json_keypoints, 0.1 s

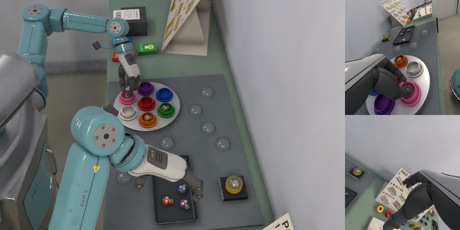R 541 -171 1231, 0 0 -100, 100 0 0, 96, tips 15 -12 123, 21 106 124, 4 106 125. L 349 407 917, -19 -21 -96, -74 67 0, 6, tips 15 -31 125, 16 -62 125, 6 -44 74. Base. Camera 581 -563 1896, -5 66 -75, 100 6 0
{"right": {"points": [540.9, -171.4, 1350.7, 483.1, -171.0, 1230.6, 599.1, -171.0, 1230.8], "thumb": [15.0, -12.0, 123.1], "index": [21.2, 105.6, 124.3], "middle": [4.0, 106.3, 125.3]}, "left": {"points": [372.0, 432.1, 1032.0, 339.2, 415.6, 917.0, 358.7, 397.9, 917.0], "thumb": [15.3, -31.3, 124.6], "index": [15.8, -61.7, 125.2], "middle": [5.9, -43.6, 74.1]}, "base": [0.0, 0.0, 0.000]}

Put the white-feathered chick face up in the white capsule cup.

{"right": {"points": [541.0, -171.5, 1350.6, 483.2, -171.1, 1230.5, 599.2, -171.1, 1230.7]}, "left": {"points": [387.9, 398.4, 1038.1, 359.9, 386.7, 921.1, 382.0, 368.7, 921.1], "thumb": [15.4, -30.0, 124.7], "index": [15.5, -63.4, 125.4], "middle": [5.9, -43.5, 74.6]}, "base": [0.0, 0.2, 0.000]}
